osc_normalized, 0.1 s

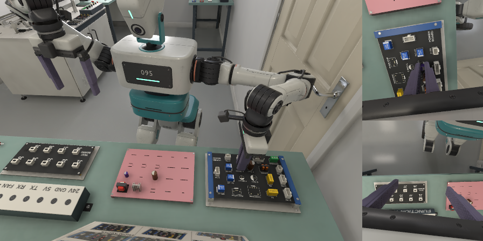R 334 -165 241, 0 0 -100, 0 100 0, 128. L 368 395 58, 0 0 -100, -98 -17 0, 11. Base. Camera 753 302 583, -70 -19 -69, -25 97 -1

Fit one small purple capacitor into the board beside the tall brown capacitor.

[0.000, 0.000, 0.000, 0.000, 0.000, 0.000, -1.00, 0.000, -0.003, -0.021, 0.000, 0.000, 0.000, 0.90, 0.000, 0.000, 0.000]
